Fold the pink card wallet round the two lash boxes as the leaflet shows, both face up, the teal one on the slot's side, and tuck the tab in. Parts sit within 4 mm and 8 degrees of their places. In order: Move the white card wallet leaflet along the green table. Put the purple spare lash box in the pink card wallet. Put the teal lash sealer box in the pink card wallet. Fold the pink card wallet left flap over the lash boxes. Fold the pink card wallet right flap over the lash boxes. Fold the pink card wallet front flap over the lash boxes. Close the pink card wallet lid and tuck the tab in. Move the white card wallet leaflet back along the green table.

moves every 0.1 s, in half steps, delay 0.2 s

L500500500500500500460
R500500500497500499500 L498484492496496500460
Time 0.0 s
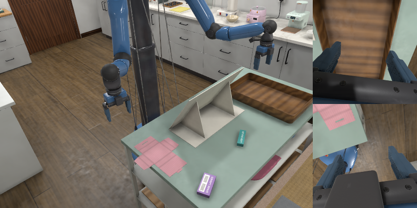C537 R441683476500600500416500446094e441648552 L639683576500600500584500554094e574640618

R499498498493500499500 L493460479490490499460
R499498498487500501500 L484440454480478497460
R500500496482500501500 L473428426468466499500
R500500496479500500500 L465430407461456503500
R500498496479500500500 L459440401460452511500
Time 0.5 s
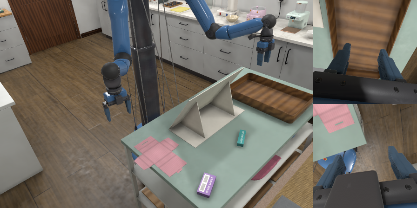C537 R441683475500600493416496446094e441649555 L637674568502599489577506564050e573640618

R500498496479500500500 L450452402462452518500
R500500496479500500500 L446460402467450527500
R500500496484500500500 L442468407474450535500
R501498497491500500500 L436474412480452538500
R499498498496500500500 L431480419487456543500
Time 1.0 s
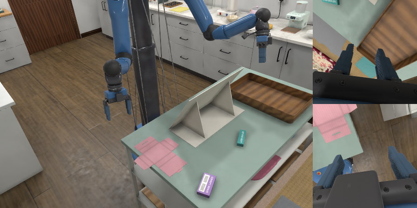C537 R441683474500596474416486448094e441652564 L624659541500590457537540584046e570641614

R499500498 L429484425495458549500
L428488435504460553500
L427492442511464553500
L427494451516468553500
L427496458522470552500
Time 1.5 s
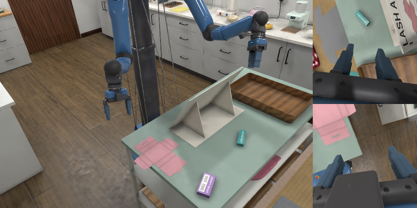C537 R441683473500596471416484448094e441653566 L605655520481584450480547586046e568638606

L428498464528474551500
L430500468532476551500
L431502474536478549500
L431504479540482549500
L435508481541486546500
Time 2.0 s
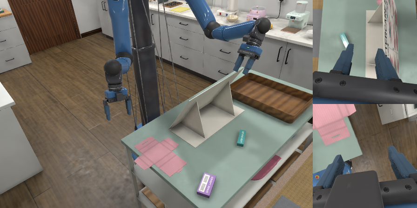C537 R441683474500596471416484448094e441653566 L585654509452579462443505582046e568630595

L439510485540488540500
L451510490533492530500
L469510497522494520500
L484506500511496512500
hold
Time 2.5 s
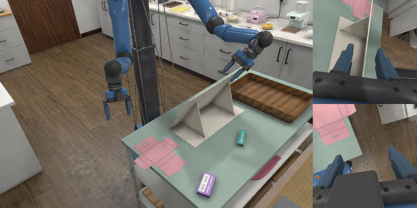C537 R441683473500596471416484448094e441653566 L569657505428567482442456568046e569620585

L500500500500500500500
hold
hold
L489514501
L473538506
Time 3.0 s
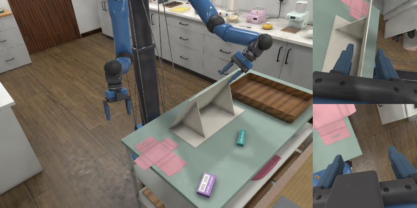C537 R441683474500596471416484448094e441653566 L568658505426565483442452566046e570618583

L464550509
L464546506499500498500
L475532505
hold
L498502501
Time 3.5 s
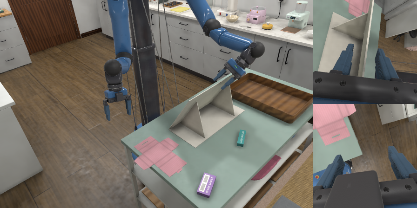C537 R441683474500596471416484448094e441653566 L560668506426565483442452566046e565624586

L500498500500500500460
L500500500500500500460
L500500500500500500460
L501498502500500500460
L501498502500500500471
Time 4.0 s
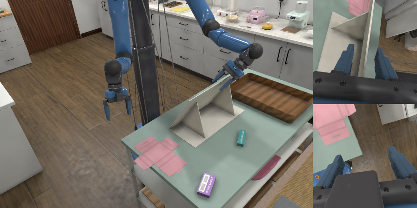C537 R441683474500596471416484448094e441653566 L559669506426565483442452566036e564625586

hold
L500500500
L496494505
L487484514
L483474519
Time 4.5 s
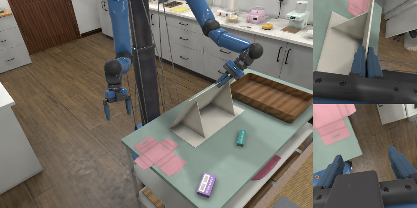C537 R441683474500596471416484448094e441653566 L559669506426565483442452566007e564624586

L480470522
L485466518
L493464508
L497464499501498502500
L493464492501496502500
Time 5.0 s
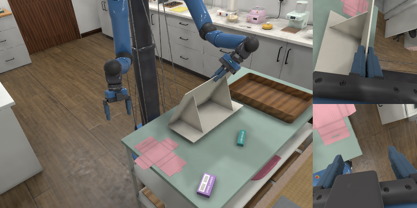C537 R440683474500596471416484448094e441653566 L555662511427566483442453566007e561631591

L484468488500490500500
L477468483498484501500
L471470480499482503500
L468470479501480502500
L466478480500478500500
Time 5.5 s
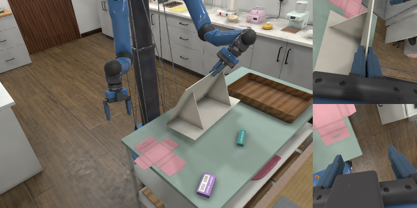C537 R441683473500596471416484448094e441653566 L552653507429566475436453560007e559632591

L466490480500478500500
L466498480501480502500
L466498480499480503500
L465498483500480500500
L465496483500480500500
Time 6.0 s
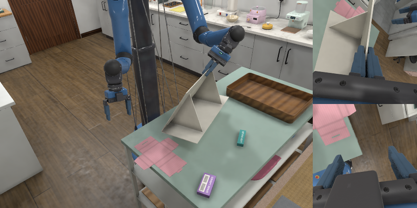C537 R441683473500596471416484448094e441653566 L542650501435566461425453545007e553636594

L473498488501484502500
L483498494501490502500
L491498496
hold
hold
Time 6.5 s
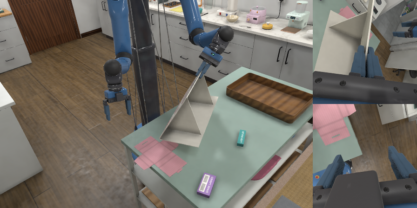C537 R440683474500596471416484448094e441653566 L535649497442566452419453534007e547639597

hold
L499498503
L499498503499498503500
B500500501
B499497507
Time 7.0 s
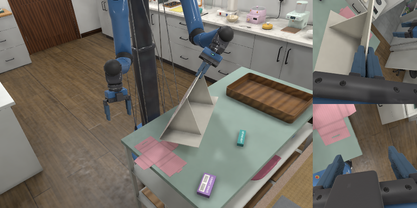C537 R441683473500596471416484448094e441653566 L535650497442566452419452534007e547639596

B498492518
B497486530
B495482540
B494477550
B494473559
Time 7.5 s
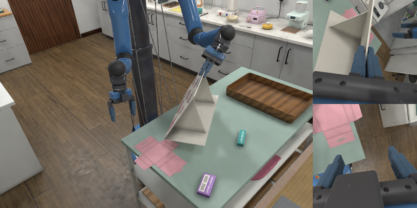C537 R448683470502596471420484443094e441653564 L541650500445565448417452528007e546639600

B494470566
B493468571
B493467574
B493466576
B493466575
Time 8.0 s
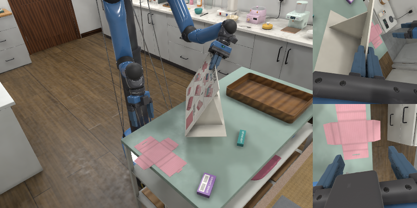C537 R473683462509596472436484425094e444653551 L556650514459565436412452506007e537639611

B493467573
B493470568
B494473562
B494476554
B495480545
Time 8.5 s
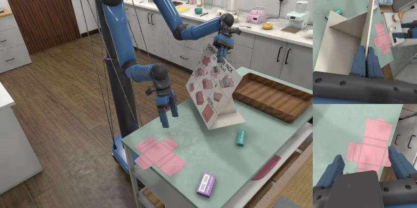C537 R504683460516596476459484410094e451653538 L569650532479565427414452482007e524639621

B496485534
B498490523
B499495511
hold
hold
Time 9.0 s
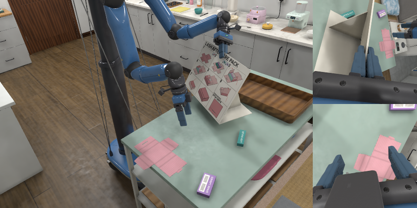C537 R519683462519596478472484405094e457653532 L573650543489565425417452471007e516639625

L501522502
L499546498498500501500
L501560497
L504560500
L505550504
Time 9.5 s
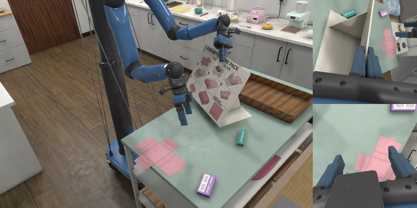C537 R519683463519596478472484405094e457653532 L574657543489565424417452471007e515640626

L505534504
L510520506
L516512507
L517506506
L512506505499500498539
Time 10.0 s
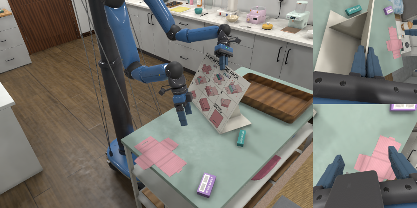C537 R519683462520596478472484405094e457653532 L576668543488565425418451471007e514641627

L505502502
hold
hold
hold
hold
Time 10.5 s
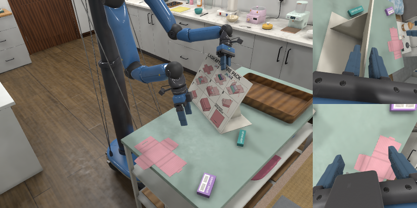C537 R519683462520596478472484405094e457653532 L578669544489565425418451471028e516640627

hold
hold
R504478491500506500480 L508482514
R512456480500512500500 L514464526
R526440460500524500500 L518452533
R534434442503536501500 L518450533502500499506
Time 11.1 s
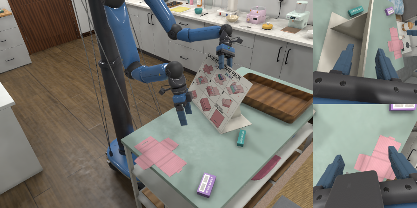C537 R519681462519596478470484406094e458652531 L579667545489565425417452471046e516640627

R541440429502546499500 L524450523504496491500
R543450424499552498500 L532448512506492481500
R539458426499554498500 L540430515509488470500
R537464430496554497500 L546410525512484459500
R532470437494554497500 L542400534512480455500
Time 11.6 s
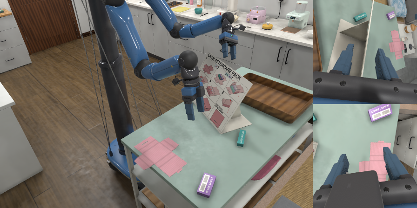C537 R529666446511596473438485423074e474643514 L586654553496567426415459467048e519639629

R528474443493554495500 L534396541509480454500
R524478448492554493500 L523396547509480454500
R520482453492554493500 L515398551510480456500
R515486457489554492500 L504400557509482458500
R511488462486554492500 L497404561507482459500
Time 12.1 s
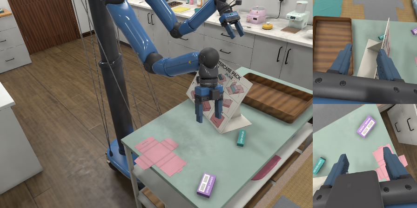C537 R538658428498594467407486465074e487630502 L596626562538567436414500449052e519638628

R508490468486552492500 L488408566507484459500
R503490473486552492500 L480410568506484460500
R498492480484550491500 L475416566505484463500
R495494487484544491500 L474426560505488468500
R495498491489530492500 L478448544504492477500
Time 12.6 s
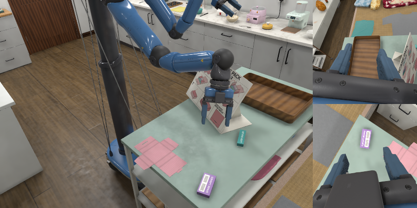C537 R541655418485591460402492517074e494620496 L594600580571549449431535437052e517640628

R497498495493518495500 L488470527502494487500
R499500498496510497500 L495486512
R500500500
L500500500502500499500
hold
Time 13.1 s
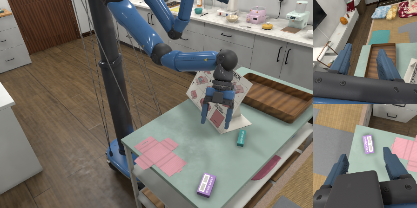C537 R540654416480588456410500543074e496618496 L589587590582536456443548433052e516640629

hold
hold
hold
R500502500 L500502500
R500510500e500510500 L500510500e500510500
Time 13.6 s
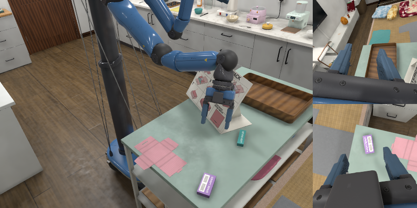C537 R540654416480588457410500543074e496618496 L589587590583536457444549434052e516640629

R500520500e500520500 L500520500e500520500
R500528500e500530500 L500528500e502530499
R500536500e500538500 L500536500e500538500
R500546500e500542500 L500546500e495546503
R500550500e498542501 L500550500e491548505
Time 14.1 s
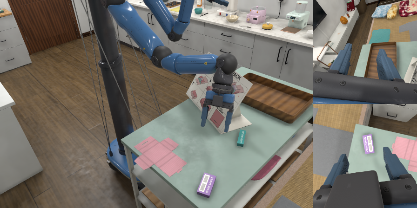C537 R540659416480588457410500543074e496622496 L589591590583536457444549434052e516645629

R500544500e500542500 L500544500e495544503
R500538500e500540500 L498538501e500540500
R500538500e500540500 L498538501e500540500
R498540501e500540500 L500540500e498542501
R498538501e500540500 L500538500e500540500
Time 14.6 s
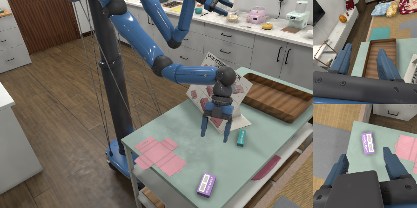C537 R540671416480588457410500543074e496633496 L589604590583536457444549434052e514657629

R500538500e500540500 L500540500e500540500
R500538500e500540500 L498538501e502540499
R500540500e500540500 L498538501e500540500
R500536500e500538500 L500536500e500538500
R500538500e500538500 L500538500e498540501
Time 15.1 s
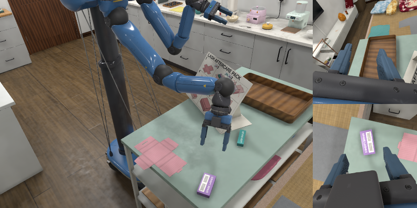C537 R540683416480588457410500543074e495645496 L589615590582536457444549434052e514668629

R500536500e500538500 L500536500e502538499
R499536503e500540500 L498536501e502538499
R500536500e500540500 L498538501e500538500
R500540500e500540500 L500540500e500540500
R500540500e500540500 L500540500e498542501
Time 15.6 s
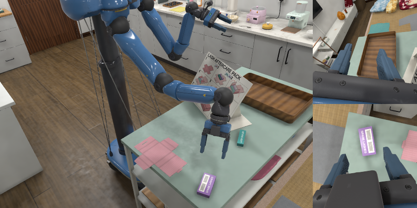C537 R540693416480588457410500543074e495655496 L589626590583536457444549434052e514679629

R498540501e500540500 L500540500e500540500
R500538500e500540500 L500538500e502540499
R500534500e500540500 L500534500e505538497
R500526500e502538499 L498526501e511532494
R500516500e502526499 L498516501e509522495
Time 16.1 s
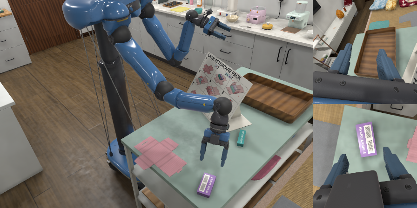C537 R540704416480588457410500543074e495666496 L589637590583536457444549434052e514690629

R498506501 L500506500
R498500501
hold
L498502501
hold
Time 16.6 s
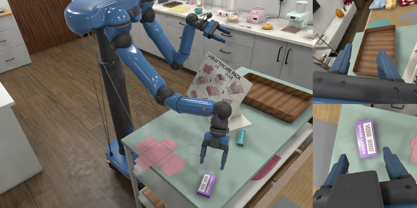C537 R540708416480588456410500543074e496672496 L589641590583536457444549434052e516695628

R500504500
R500514500
R502526499
R502530499
R500524500
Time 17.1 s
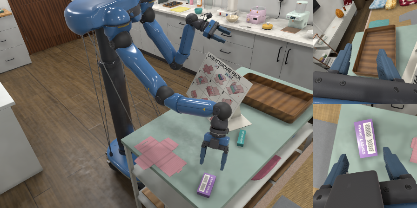C537 R540710416480588457410500543074e496672496 L589641590582536457444549434052e516695629

R498514501500498500500
hold
R500500500500500500500
hold
hold
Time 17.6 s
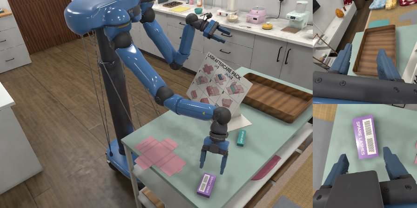C537 R540715416480588456409500542074e495673497 L589641590582536457444549434052e516695629

hold
hold
R487514484
R474530466
R472538458500502500500
R476534461
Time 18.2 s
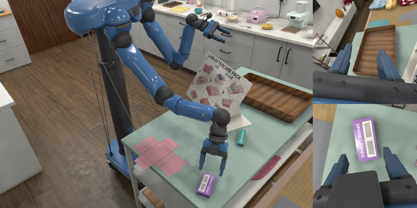C537 R538717413480588457409500542074e495673496 L589641591582536457444549434052e516695629

R482526471
R489516481
R495508491
hold
hold
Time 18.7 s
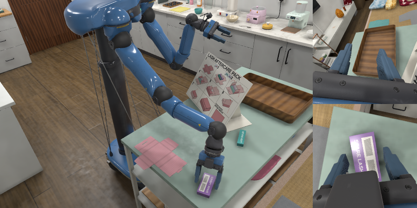C537 R534725405479588457410500543074e493669490 L589641590582536457444549434052e516695629

R500500500500500500473
hold
hold
hold
hold
hold
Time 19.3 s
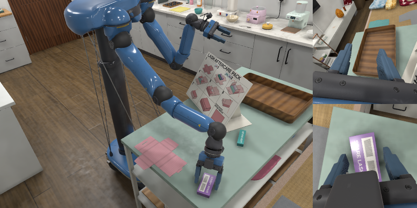C537 R533725405479588457410500543074e493668490 L589641590582536457444549434052e516695629

hold
hold
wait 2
R498476501
R496454502502498499500
R487450505504492495500
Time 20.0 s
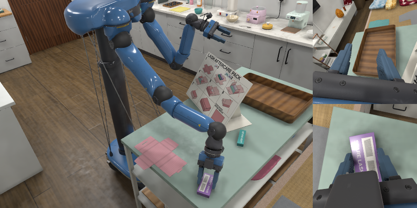C537 R533725405479588457410500543051e493668490 L589641590582536457444549434052e516695629

R470458512508484489500
R452468520511474483500
R437476526513464479500
R428482531513458474500
R426488532511458471500
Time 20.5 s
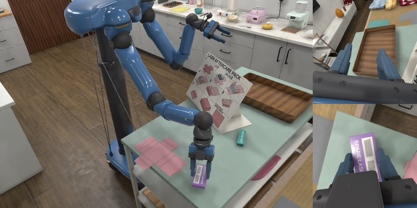C537 R526713408495592461404507528051e485678493 L589641590582536457443549434052e516695629

R441494526508466477500
R461496517503476485500
R480498509502486492500
hold
hold
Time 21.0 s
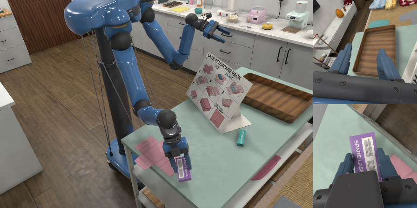C537 R510710415525592470403526499051e466691497 L589641590583536457444549434052e516695629

R500500500
hold
R501500502
R504500503
R506500503 B500499498
R510500506500498500500 B500498496
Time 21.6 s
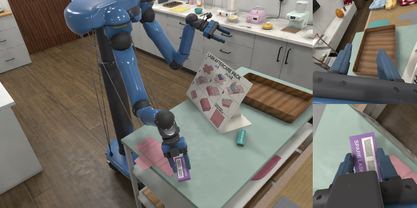C537 R510711415525592471403526498051e465691497 L589641590583536457444549434052e516695629

R511500508 B500498495
R514500508499498498500 B500498495
R517498511499496498500 B500498494
R521498513500496500500 B501498492
R524498514 B501498491
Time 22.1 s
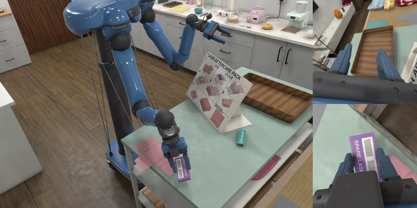C537 R510711415526592471404527498051e465691497 L589641587582536455442549435052e516695627

R527500515500496500500 B500497491
R530500518500494500500 B500497490
R531500519500494500500 B500496488
R532498521500496500500 B500496487
R538498523500496500500 B501496486
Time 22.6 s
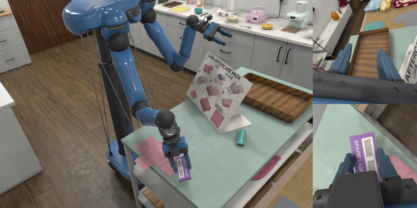C537 R511711415526592471404526498051e464692497 L588641580580536452440549437052e516695623

R540500523502494499500 B501496485
R544500526502492499500 B500495485
R545500528500492500500 B500495484
R543498529500494500500 B501495483
R546498530499494498500 B501494482
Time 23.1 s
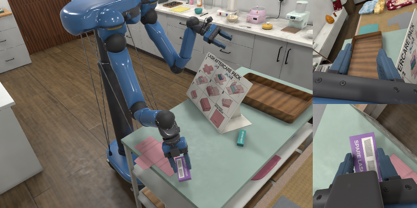C537 R511711415526592471404526498051e461692495 L586641569577536448437549440052e517695616

R551500531500492500500 B500494481
R553502530500492500500 B500494481
R552498533500492500500 B501494480
R554498536500492500500 B501494479
R558500534500492500500 B501494479
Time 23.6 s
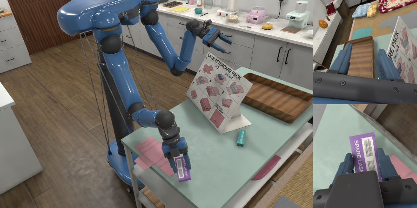C537 R510711415526592471404526498051e459692494 L582641555573536443433549445052e517695607

R559500536502490499500 B501493479
R560498538501490497500 B501493478
R561498537499492498500 B500493477
R561498537500490500500 B500493477
R562498539500490500500 B501493476
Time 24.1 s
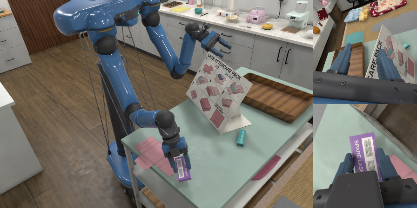C537 R511711415526592471404527498051e455691492 L577641540568536437428549451052e516695597

R563500540500490500500 B501493476
R565500540500490500500 B500492476
R565498540500490500500 B500492476
R565498540500490500500 B501493476
R566500541502490499500 B501493476
